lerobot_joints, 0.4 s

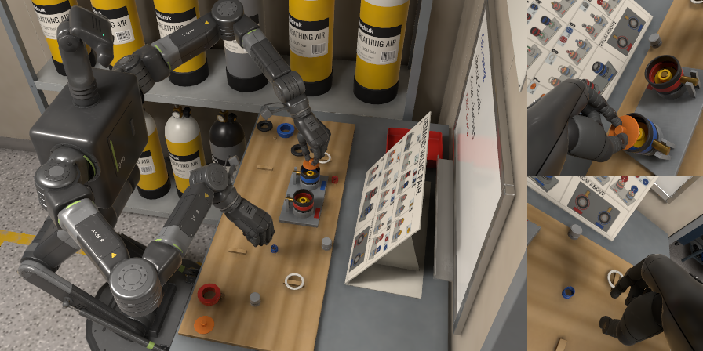R joints 82 40 -80 122 46 -94 86, 464 -123 935, 0 1 -100, 99 -15 0, 15, tips 15 25 125, 15 68 126, 6 44 75, -10 40 66, -21 39 60. L joints 113 47 -119 98 91 -38 16, 548 184 939, 0 0 -100, -81 59 0, 1, tips 15 -36 125, 16 -60 125, 6 -44 68, -10 -41 61, -21 -40 55. Torso joints 269. Base. Camera 735 -979 2049, -19 68 -70, 97 23 -5
{"right_j1.pos": 82.2, "right_j2.pos": 39.8, "right_j3.pos": -80.5, "right_j4.pos": 121.6, "right_j5.pos": 46.5, "right_j6.pos": -94.2, "right_j7.pos": 85.7, "right_grip.pos": 16, "right_thumb_x.pos": 14.7, "right_thumb_y.pos": 25.4, "right_thumb_z.pos": 124.7, "right_index_x.pos": 15.1, "right_index_y.pos": 68.3, "right_index_z.pos": 125.5, "right_middle_x.pos": 6.2, "right_middle_y.pos": 43.5, "right_middle_z.pos": 74.6, "right_ring_x.pos": -9.5, "right_ring_y.pos": 39.9, "right_ring_z.pos": 66.1, "right_little_x.pos": -21.4, "right_little_y.pos": 39.4, "right_little_z.pos": 60.0, "left_j1.pos": 112.5, "left_j2.pos": 47.4, "left_j3.pos": -118.8, "left_j4.pos": 98.0, "left_j5.pos": 91.1, "left_j6.pos": -38.0, "left_j7.pos": 15.8, "left_grip.pos": 1, "left_thumb_x.pos": 15.4, "left_thumb_y.pos": -35.5, "left_thumb_z.pos": 124.7, "left_index_x.pos": 15.9, "left_index_y.pos": -59.9, "left_index_z.pos": 125.4, "left_middle_x.pos": 6.5, "left_middle_y.pos": -43.9, "left_middle_z.pos": 68.2, "left_ring_x.pos": -9.6, "left_ring_y.pos": -41.2, "left_ring_z.pos": 60.7, "left_little_x.pos": -21.1, "left_little_y.pos": -40.5, "left_little_z.pos": 54.8, "t1.pos": 268.7, "forward.pos": 0.0, "left.pos": 0.0, "turn_left.pos": 0.0}

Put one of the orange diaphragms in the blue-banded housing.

{"right_j1.pos": 79.5, "right_j2.pos": 48.9, "right_j3.pos": -78.9, "right_j4.pos": 129.0, "right_j5.pos": 46.5, "right_j6.pos": -104.0, "right_j7.pos": 98.3, "right_grip.pos": 16, "right_thumb_x.pos": 14.8, "right_thumb_y.pos": 25.3, "right_thumb_z.pos": 124.7, "right_index_x.pos": 14.7, "right_index_y.pos": 68.4, "right_index_z.pos": 125.8, "right_middle_x.pos": 6.1, "right_middle_y.pos": 43.4, "right_middle_z.pos": 74.1, "right_ring_x.pos": -9.6, "right_ring_y.pos": 39.9, "right_ring_z.pos": 66.2, "right_little_x.pos": -21.2, "right_little_y.pos": 39.4, "right_little_z.pos": 60.1, "left_j1.pos": 112.0, "left_j2.pos": 46.6, "left_j3.pos": -119.0, "left_j4.pos": 98.3, "left_j5.pos": 89.7, "left_j6.pos": -37.4, "left_j7.pos": 17.7, "left_grip.pos": 0, "left_thumb_x.pos": 16.1, "left_thumb_y.pos": -40.5, "left_thumb_z.pos": 123.4, "left_index_x.pos": 16.6, "left_index_y.pos": -55.1, "left_index_z.pos": 124.2, "left_middle_x.pos": 6.5, "left_middle_y.pos": -43.8, "left_middle_z.pos": 68.0, "left_ring_x.pos": -9.7, "left_ring_y.pos": -40.9, "left_ring_z.pos": 61.1, "left_little_x.pos": -20.8, "left_little_y.pos": -40.5, "left_little_z.pos": 54.6, "t1.pos": 268.6, "forward.pos": -0.1, "left.pos": 0.0, "turn_left.pos": 0.0}
